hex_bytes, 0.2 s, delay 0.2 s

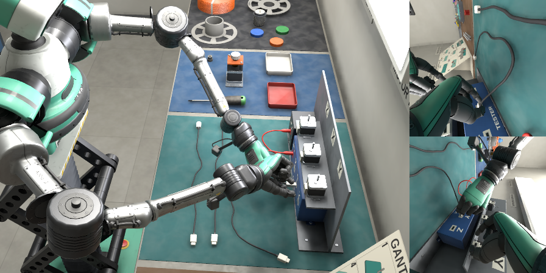R 207 834 708, 81 59 -5, 7 0 100, 13, tips 15 28 124, 15 67 126, 6 44 74, -10 40 66, -22 39 59. L 210 925 801, 81 58 -5, 6 0 100, 2, tips 15 -33 124, 16 -59 126, 6 -43 74, -10 -40 66, -21 -39 59. Base. Camera 1840, 0 68 73, 100 0 0

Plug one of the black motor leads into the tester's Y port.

800800800800800800DDA800800800800800800800800800800800800800800800800800800800800800FFF8177AB7DF81684E7D58008007E58017F97EC800800800800800800
